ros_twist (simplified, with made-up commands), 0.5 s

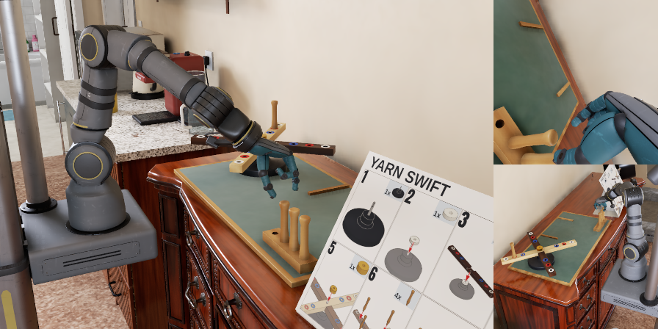R 373 -350 147, 11 -33 -94, 99 4 10, 24, tips 12 14 105, 13 65 105, 5 37 62. Base. Camera -118 -1275 565, 38 86 -33, 91 -41 -2

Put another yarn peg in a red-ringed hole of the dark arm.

twist: {linear: {x: 0.002, y: 0.001, z: -0.025}, angular: {x: 0.00, y: 0.00, z: 0.00}}
gripper: {position: 0.024}
thumb: {thumb_x: 0.000, thumb_y: 0.000, thumb_z: 0.000}
index: {index_x: 0.000, index_y: 0.000, index_z: 0.000}
middle: {middle_x: 0.000, middle_y: 0.000, middle_z: 0.000}
cmd_vel: {linear: {x: 0.000, y: 0.000}, angular: {z: 0.000}}
